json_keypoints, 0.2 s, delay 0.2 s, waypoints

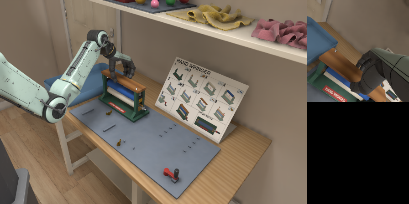R 517 -476 193, -4 -5 -100, 51 -86 2, 53, tips 20 20 148, 27 93 150, 6 92 150, -16 89 145. Base. Camera -455 -267 713, 77 -32 -56, -34 -94 6
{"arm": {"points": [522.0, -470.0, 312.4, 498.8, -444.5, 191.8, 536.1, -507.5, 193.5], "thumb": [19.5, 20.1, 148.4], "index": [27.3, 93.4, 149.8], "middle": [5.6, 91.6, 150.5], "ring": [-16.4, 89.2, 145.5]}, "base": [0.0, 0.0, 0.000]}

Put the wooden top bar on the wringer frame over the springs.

{"arm": {"points": [521.0, -470.1, 313.4, 495.2, -440.0, 192.7, 537.9, -512.2, 194.7], "thumb": [19.5, 13.0, 148.6], "index": [27.1, 99.7, 149.9], "middle": [5.4, 98.4, 150.7], "ring": [-16.5, 95.1, 145.1]}, "base": [0.2, 0.0, 0.000]}
